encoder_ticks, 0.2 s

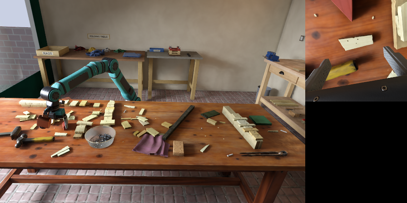R joints 27 31 69 0 80 -28, 864 -404 848, 0 0 -100, -3 100 0, 103. Base. Camera 1891 183 1543, -90 1 -44, 0 100 4
2352,2403,2828,2049,2957,1724,103,0,0,2048

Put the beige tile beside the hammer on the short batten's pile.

2352,2403,2828,2048,2957,1724,103,0,0,2048
